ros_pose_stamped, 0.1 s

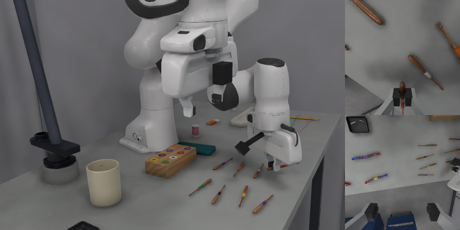R 491 27 1127, -4 5 -100, -1 100 5, 80. L 498 340 886, 6 0 -100, -85 52 -5, 8. Camera 883 -529 1296, -62 73 -27, 77 64 -4
right_pose: {position: {x: 0.4915, y: 0.0272, z: 1.1272}, orientation: {x: 0.005, y: -0.999, z: -0.024, w: 0.021}}
right_gripper: {position: 0.0800}
left_pose: {position: {x: 0.4975, y: 0.3398, z: 0.8864}, orientation: {x: -0.488, y: 0.872, z: -0.013, w: 0.025}}
left_gripper: {position: 0.0077}

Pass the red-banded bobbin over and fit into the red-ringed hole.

right_pose: {position: {x: 0.5006, y: 0.0479, z: 1.1291}, orientation: {x: 0.017, y: -0.996, z: -0.066, w: 0.059}}
left_pose: {position: {x: 0.4966, y: 0.3374, z: 0.9118}, orientation: {x: -0.387, y: 0.919, z: -0.041, w: 0.063}}
left_gripper: {position: 0.0000}
